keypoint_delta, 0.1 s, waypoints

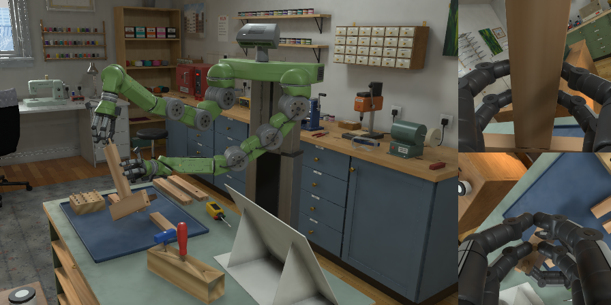R -477 400 1524, -15 93 -33, 12 35 93, 0, tips 18 -7 146, 18 6 146, -18 10 147, -18 -10 147. L -402 506 1468, -56 -16 -82, -75 51 41, 42, tips 17 30 145, 18 -29 144, -18 -29 144, -18 30 145. Base. Camera 747, 0 28 96, 100 -2 0

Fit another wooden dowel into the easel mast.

R501500500497496487501506514t500492501i500510501m500506500r500494500 L499498500511493494490507506t501453474i501560454m501560455r501438454 B500500500
